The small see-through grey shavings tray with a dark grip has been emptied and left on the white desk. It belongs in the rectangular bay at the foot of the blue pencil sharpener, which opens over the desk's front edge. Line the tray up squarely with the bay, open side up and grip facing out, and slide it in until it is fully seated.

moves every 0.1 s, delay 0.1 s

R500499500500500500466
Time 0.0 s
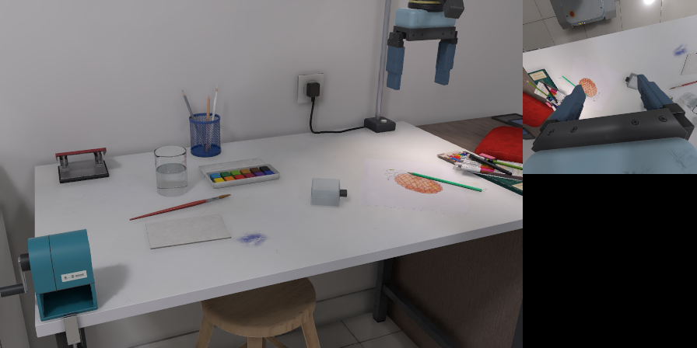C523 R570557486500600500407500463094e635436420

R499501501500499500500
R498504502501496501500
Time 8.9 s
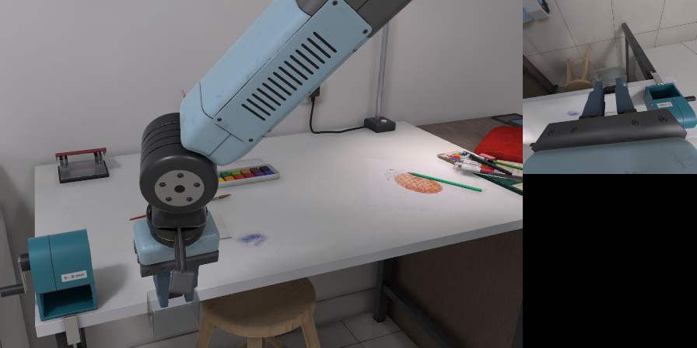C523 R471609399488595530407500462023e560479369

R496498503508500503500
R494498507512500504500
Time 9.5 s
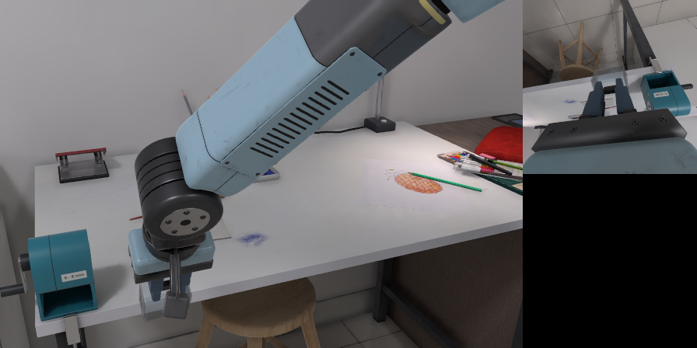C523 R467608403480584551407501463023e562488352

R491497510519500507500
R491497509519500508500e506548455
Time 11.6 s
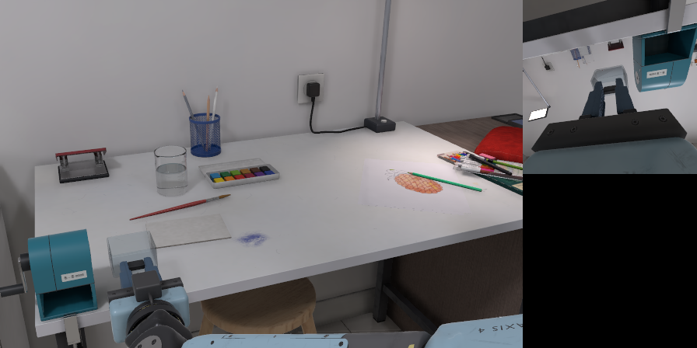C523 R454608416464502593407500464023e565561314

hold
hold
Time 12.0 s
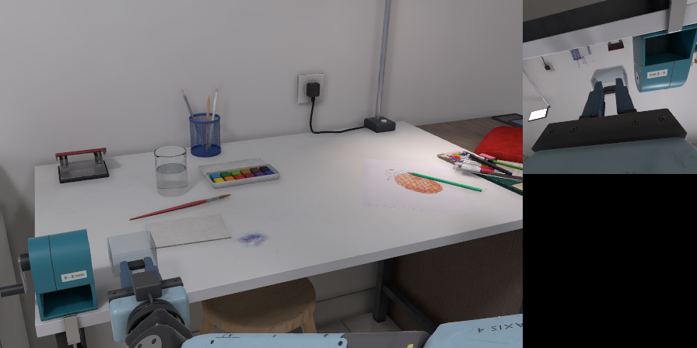C523 R454608416464502593407500464023e565561314

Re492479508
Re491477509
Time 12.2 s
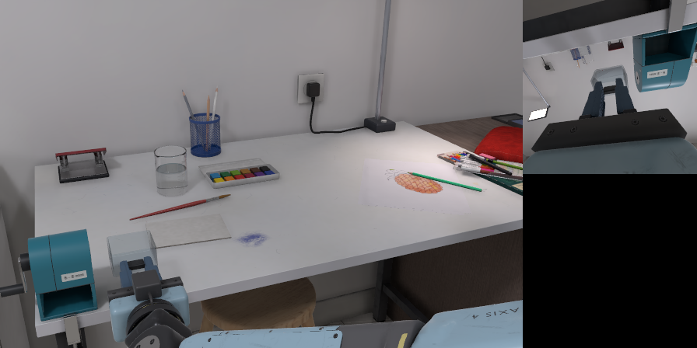C523 R454608416464502593407500464023e564558315

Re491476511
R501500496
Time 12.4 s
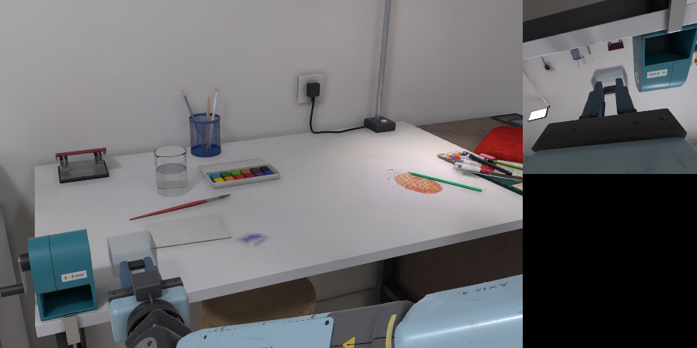C523 R454608416464502593407500464023e562553317

R502502489e501495499
R504505478501499501500e507502493
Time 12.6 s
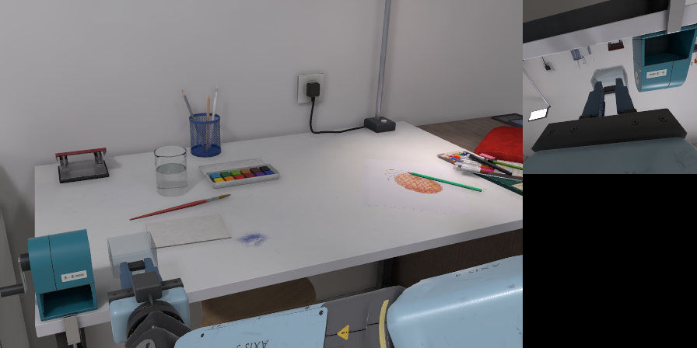C523 R455609415464502593407500464023e561550319

R506509469
R499512462502500500500
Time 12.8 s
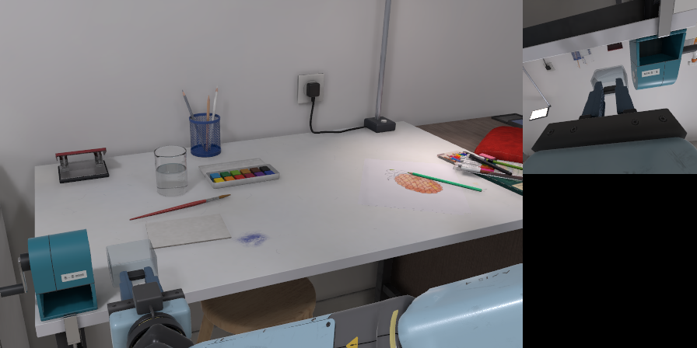C523 R456610409463501593407499463023e562549318

R488514461502500500500
R475515466
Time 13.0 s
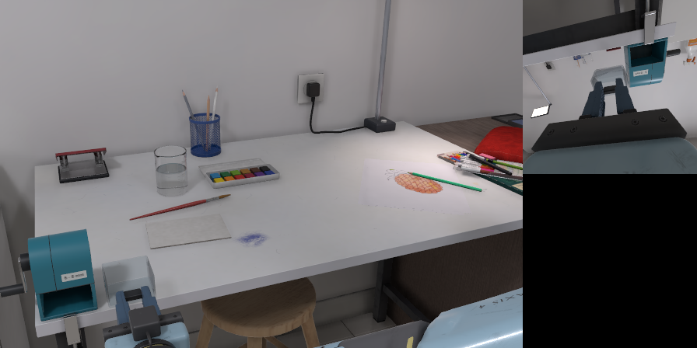C523 R455613401464500593407500464023e564551316

R465513476
R464511487
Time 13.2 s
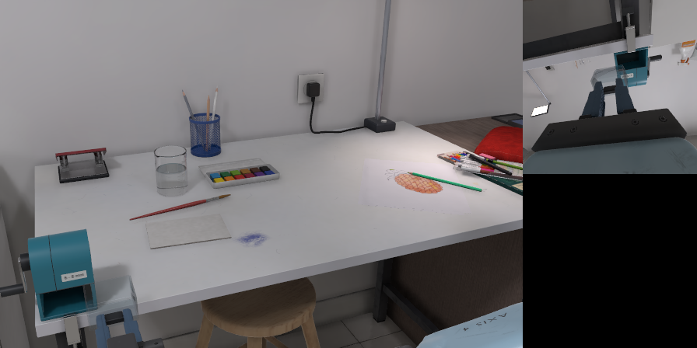C523 R451616395463499593407500463023e562555317

R469508494
R478504501
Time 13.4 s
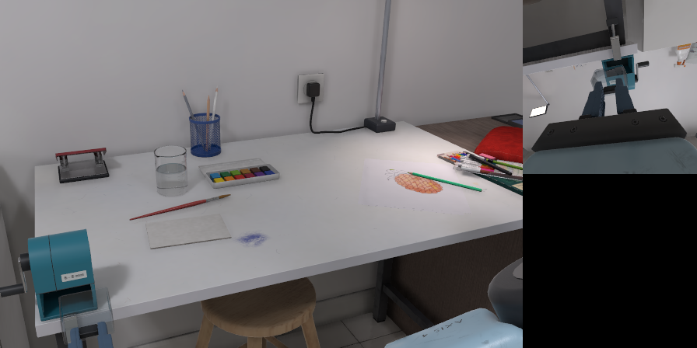C523 R442619391464499593407500464023e557559322

R487502507
R494500507
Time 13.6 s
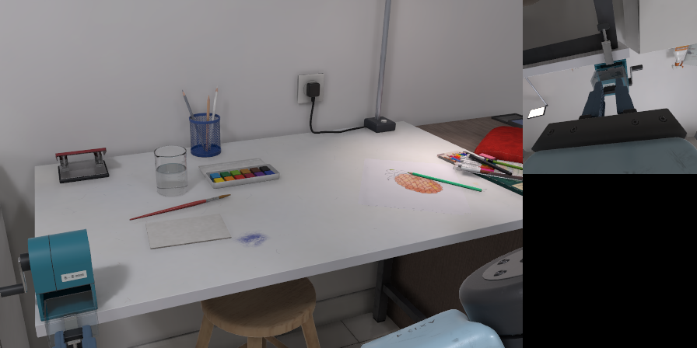C523 R437620392464499593407500464023e554562325

hold
hold
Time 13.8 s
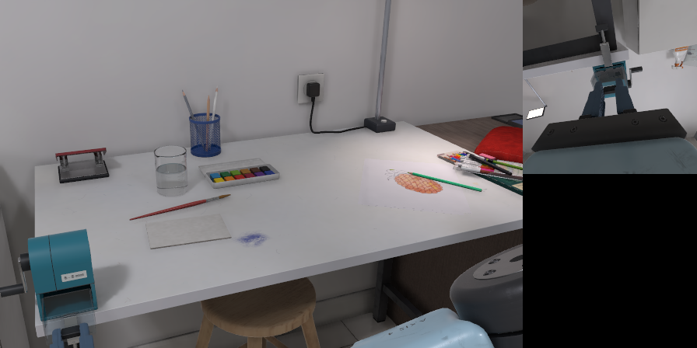C523 R436620393463499593407500463023e553563327

hold
R499499502
R498499504
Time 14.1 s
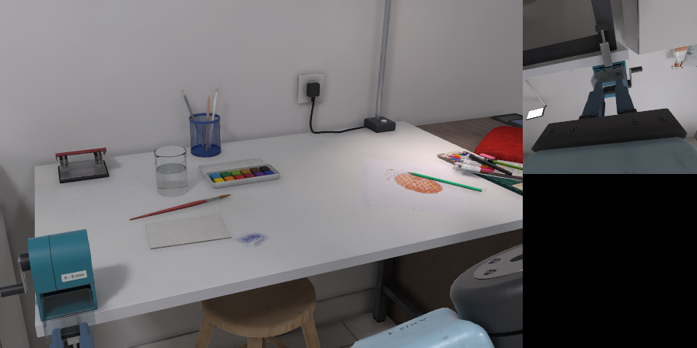C523 R436620393463499593407500463023e553563327

R498499505
R498498505
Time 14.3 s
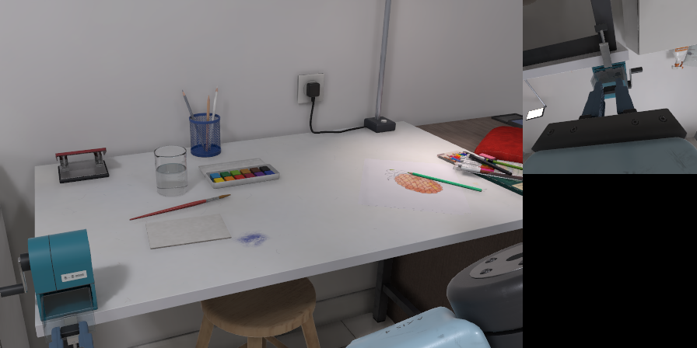C523 R436620394463499593407500463023e552563327

R498498506
R498499506
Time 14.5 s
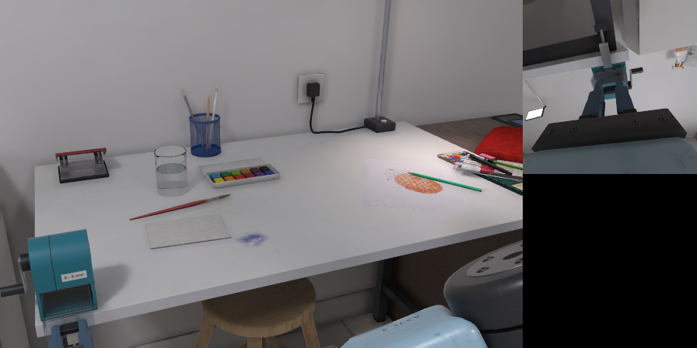C523 R435620396463499593407500463023e552563328

R499499505
R499499505
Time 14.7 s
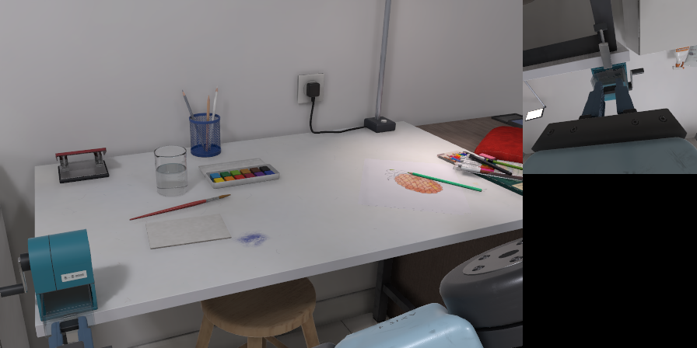C523 R435620397463499593407500463023e551563328

R498499505
R498499505
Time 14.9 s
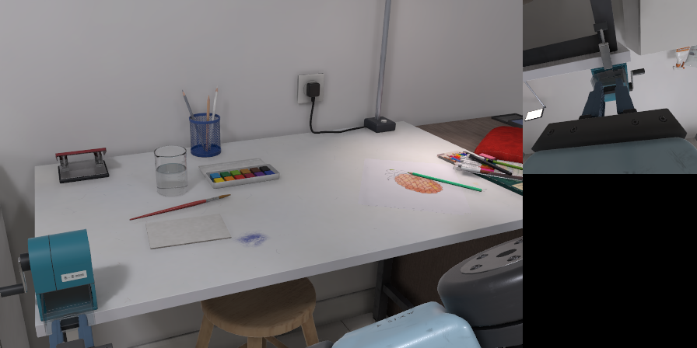C523 R435620398463499593407500463023e551563329

R498499505
R498499505
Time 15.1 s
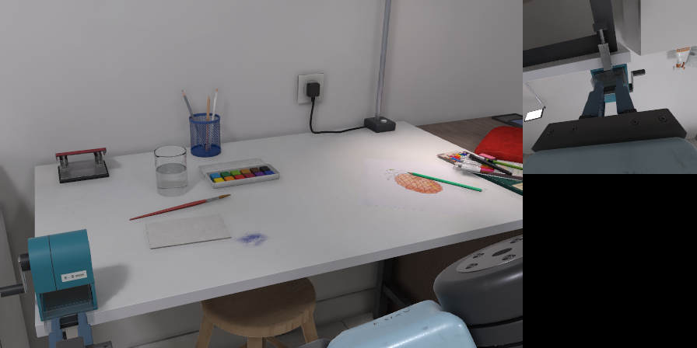C523 R434620399463499593407500463023e550564329

R498499505
R498498505
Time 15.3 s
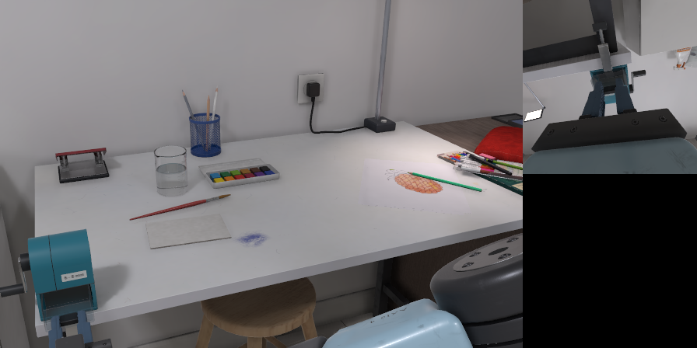C523 R434620400463499593407500463023e550564330

R498499506
R498499506
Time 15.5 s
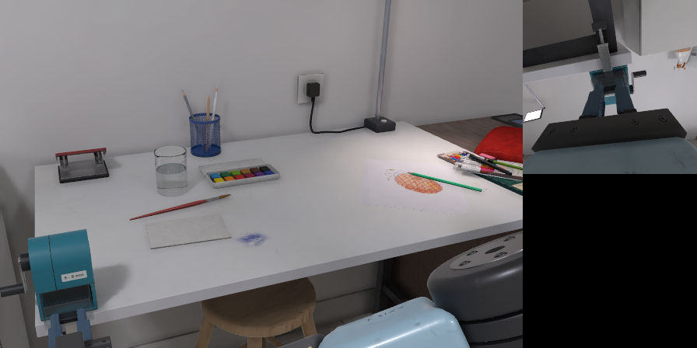C523 R433620401463499593407500463023e549564330

R499499506
R499499505
